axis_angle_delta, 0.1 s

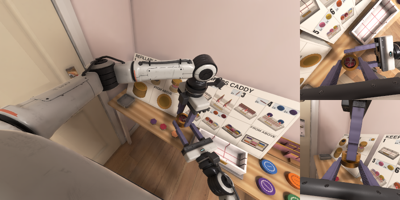R 471 10 128, 73 68 0, 68 -73 -1, 59. L 468 6 165, 1 0 -100, -76 -65 0, 59. Base. Camera 143 32 592, 63 28 -73, 40 -92 0

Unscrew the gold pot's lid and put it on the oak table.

right position: 0.1 0.0 0.0; rotation: -0.90 0.30 0.32 0.1; gripper: 4.5
left rotation: 0.00 0.00 1.00 27.5; gripper: 4.7
base: 0.0 0.0 0.0
